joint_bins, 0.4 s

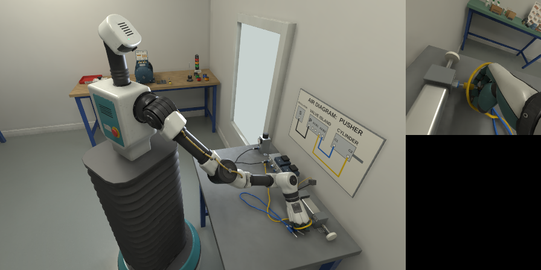R joints 15 42 42 0 -72 131, 276 -735 22, 20 -25 -95, -78 -62 0, 0, tips 13 38 105, 19 55 108, 6 45 63, -10 43 56, -22 42 51. Torso joints 398. Base. Camera -446 -730 892, 66 51 -55, 61 -79 -1

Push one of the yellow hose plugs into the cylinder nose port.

134 127 120 125 132 126 0 128 128 128 128 128 128 128 128 128 128 128 128 128 128 128 128 128 128 128
